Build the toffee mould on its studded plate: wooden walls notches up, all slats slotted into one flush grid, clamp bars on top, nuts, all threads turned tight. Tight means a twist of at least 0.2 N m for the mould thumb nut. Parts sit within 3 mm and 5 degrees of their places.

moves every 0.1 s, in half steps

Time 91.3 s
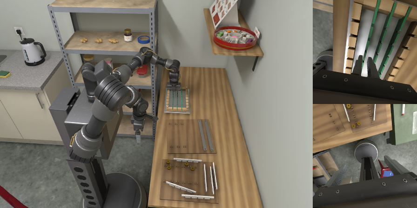C541 R474731458500600500487500401110e457621409 L531797619501600500600499490015e476704622

L508434432500514500500
L511458399499524502500
L514482375501532503500e544478473
L514494367502538501500
L514498367500540500500
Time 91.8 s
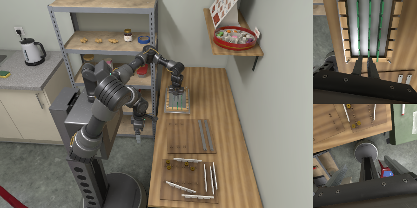C541 R474731458500600500487500401110e457621409 L535789592500600501594500466015e483698618

L513500368497544501500
L513500368499548502500
L514500367500550500500e572488429
Re502500501 L514500367500552500500e571488424
L513498368497552501500e568490417
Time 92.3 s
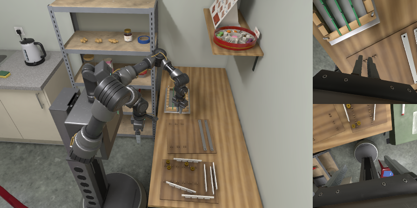C541 R474731458500600500487500401110e457621408 L539789558500600501571500430015e500696602

L514498367497554501500
L512502370500554500500
L514500367500552500500
L514498367500550500500
L513500368500548500500e545496385
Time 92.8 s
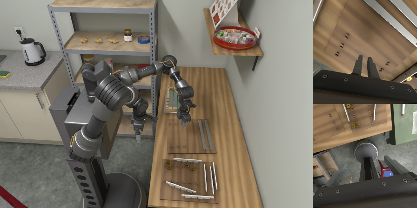C541 R474731458500600500487500401110e457621409 L542789524500600501532501405015e517695576

L514498367498546499500e536490384
L514500367498544499500
L512498370500540500500
L513500368500536500500
L514500367498528499500
